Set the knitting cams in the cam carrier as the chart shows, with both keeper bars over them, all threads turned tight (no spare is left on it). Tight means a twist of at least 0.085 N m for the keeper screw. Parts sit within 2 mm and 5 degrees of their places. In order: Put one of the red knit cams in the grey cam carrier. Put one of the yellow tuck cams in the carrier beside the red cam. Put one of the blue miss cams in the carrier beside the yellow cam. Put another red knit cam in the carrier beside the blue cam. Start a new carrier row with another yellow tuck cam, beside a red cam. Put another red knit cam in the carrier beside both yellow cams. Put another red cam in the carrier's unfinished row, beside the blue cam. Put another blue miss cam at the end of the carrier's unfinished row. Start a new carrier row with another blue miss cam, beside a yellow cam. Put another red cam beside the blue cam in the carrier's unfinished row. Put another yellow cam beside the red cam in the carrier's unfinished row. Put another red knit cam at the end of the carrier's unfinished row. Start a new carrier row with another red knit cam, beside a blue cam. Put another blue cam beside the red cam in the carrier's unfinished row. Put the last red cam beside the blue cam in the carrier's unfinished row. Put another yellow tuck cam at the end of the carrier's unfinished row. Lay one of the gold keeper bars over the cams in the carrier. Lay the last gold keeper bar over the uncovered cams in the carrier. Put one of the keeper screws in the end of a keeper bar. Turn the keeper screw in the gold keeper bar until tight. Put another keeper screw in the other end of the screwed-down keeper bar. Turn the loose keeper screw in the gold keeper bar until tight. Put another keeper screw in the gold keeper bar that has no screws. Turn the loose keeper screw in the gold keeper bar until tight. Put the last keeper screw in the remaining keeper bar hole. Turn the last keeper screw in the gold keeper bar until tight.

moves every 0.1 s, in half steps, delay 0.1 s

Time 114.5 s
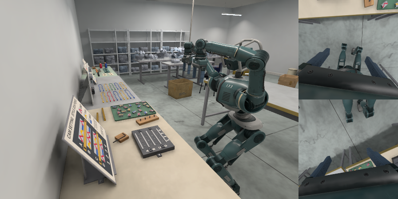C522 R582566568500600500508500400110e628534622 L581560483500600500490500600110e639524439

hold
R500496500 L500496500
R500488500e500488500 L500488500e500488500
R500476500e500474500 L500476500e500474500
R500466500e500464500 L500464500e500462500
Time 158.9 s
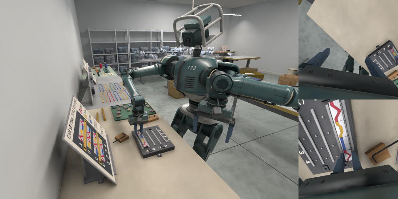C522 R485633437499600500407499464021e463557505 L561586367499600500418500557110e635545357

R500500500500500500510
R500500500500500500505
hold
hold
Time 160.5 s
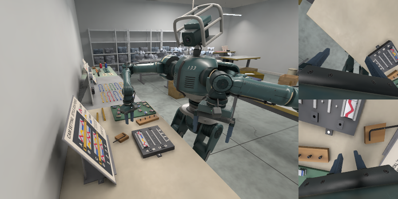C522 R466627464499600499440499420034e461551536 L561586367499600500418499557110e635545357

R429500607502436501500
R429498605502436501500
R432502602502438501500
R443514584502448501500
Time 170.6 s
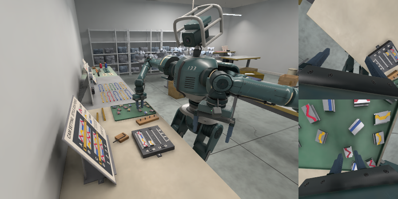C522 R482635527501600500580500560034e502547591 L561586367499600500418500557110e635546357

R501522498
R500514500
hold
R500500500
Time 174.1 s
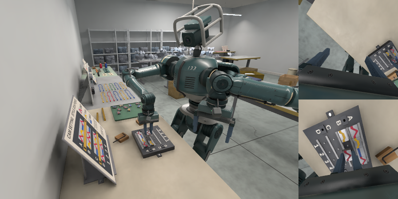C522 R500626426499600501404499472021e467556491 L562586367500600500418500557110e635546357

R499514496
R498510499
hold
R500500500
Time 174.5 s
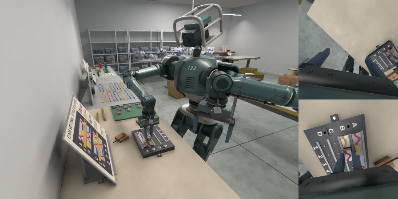C522 R500629423499600500407499464021e468557489 L561586367499600500418500557110e635546357

hold
hold
R500504500
R500510500
R500514500
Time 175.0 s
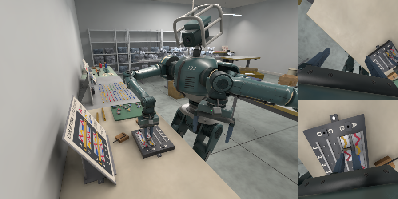C522 R500629423499600500407499464021e468557489 L561586367499600500418500557110e635546357

R501514498
R501514498
R500510500
R500508500
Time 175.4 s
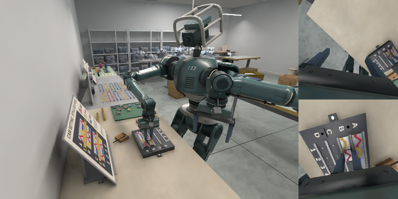C522 R500633423499600500407499464021e469559488 L561586367499600500418500557110e635546357

R500506500
hold
hold
R500502500
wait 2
R500502500500498500510
R500500500500498500505
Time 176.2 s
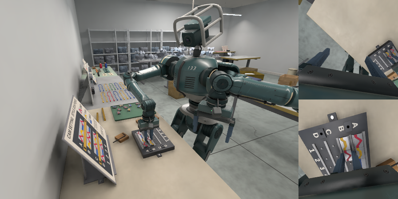C522 R500634423499600501407499464021e469560488 L561586367499600500418500557110e635546357

hold
hold
R500494500
R500484500
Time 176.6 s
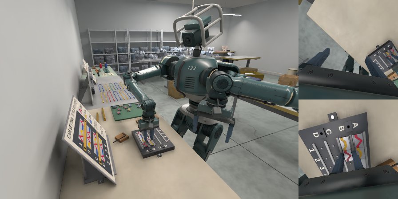C522 R500634423499600501407499464026e469560488 L561586367499600500418500557110e635546357

R497476503500504500500
R493472508500508500500
R483476526500524500500
R466488552500548500500
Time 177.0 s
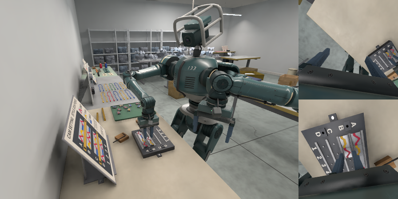C522 R499628424499600500405499468026e467557492 L561586367499600500418499557110e635546357

R452498575500568500508
R444500585501580498500
R443500591503584499500
R442502592502586501500
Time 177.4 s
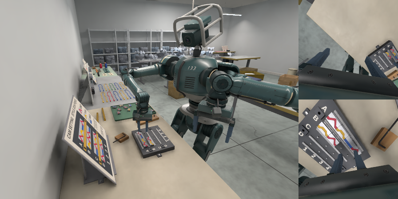C522 R490627438499600500401499513034e462557506 L561586367499600500418499557110e635546357

R442502592500586500500
R441500590501586498500e502490602
R441500590503584499500
R441500590502584501500
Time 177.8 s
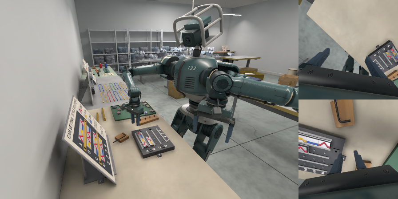C522 R477627458500600500429500570034e461556530 L561586367499600500418499557110e635546357

R442500592500586500500
R442500592500586500500
R441500590500584500500
R439500589502584501500
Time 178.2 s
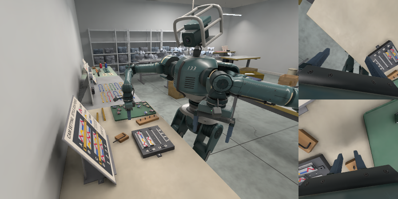C522 R464627478500600500486500599034e466555551 L561586367499600500418499557110e635546357

R440502592503586499500
R440502592500586500500e537488559
R441500590500584500500e535486552
R443500591500582500500e534488545
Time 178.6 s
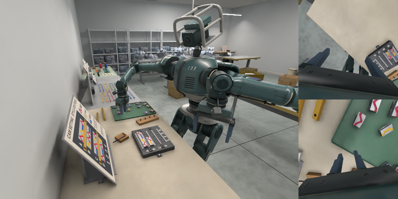C522 R451628498500600500549500587034e474553567 L561586367499600500418499557110e635546357

R449506578500574500500
R461516561502556501500
R475526538502536501500
R488526517
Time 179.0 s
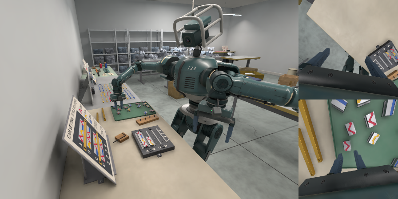C522 R440629515500600500587500550034e480552574 L561586367499600500418499557110e635546357

R498520506500504500500
hold
hold
hold
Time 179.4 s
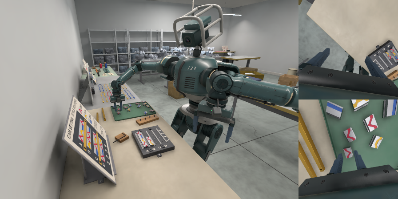C522 R439633517500600500590500543034e480552574 L561586367499600500418500557110e635546357

R501510498500498500500
R499520497
R501524498
R500522500
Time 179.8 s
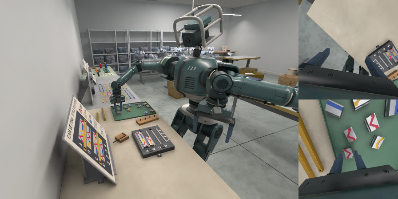C522 R438635517500600500590500544034e480553574 L561586367499600500418500557110e635546357

R500514500
hold
hold
R500500500500498500478
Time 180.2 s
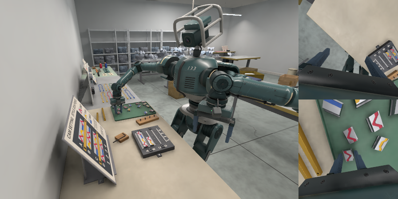C522 R438639517500600500590500544034e479554573 L561586367499600500418500557110e635546357

hold
hold
hold
hold
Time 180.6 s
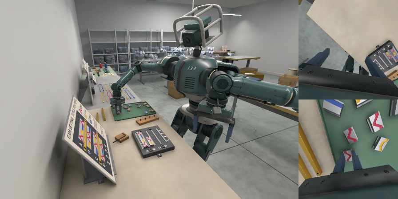C522 R438639517500600500590500544022e479554573 L561586367499600500418500557110e635546357

hold
R500488500
R501472498
R504452495500496500500
R511440487500486500500
